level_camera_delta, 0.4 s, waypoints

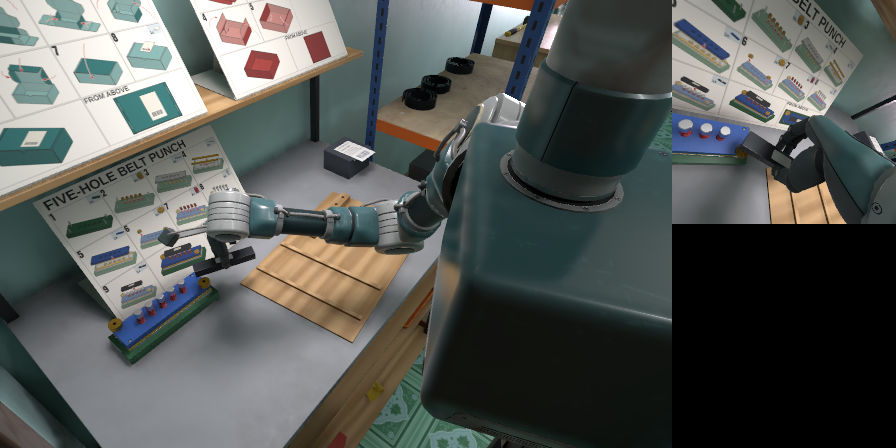R -226 619 591, 0 100 1, -44 -1 90, 20, tips 15 29 124, 24 64 125, 7 65 125, -10 43 56, -22 42 50. Base. Camera 736, 2 66 75, 100 -3 0

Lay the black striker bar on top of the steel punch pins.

R415497444500464501485t503531487i497484494m498484493r500500500l501499501 B500500500
